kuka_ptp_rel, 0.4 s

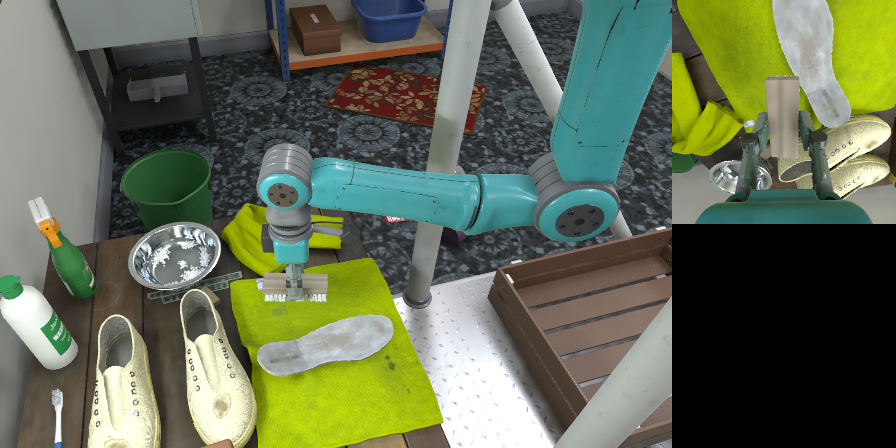R joints 19 -12 110 0 -98 -4, 630 -110 128, 0 1 -100, 25 97 0, 37. Camera 710 432 812, -19 -68 -71, -96 27 0

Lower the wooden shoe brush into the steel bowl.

PTP_REL {A1 3.93, A2 8.48, A3 -5.90, A4 -0.01, A5 -2.61, A6 -3.93}
GRIP(27.7)
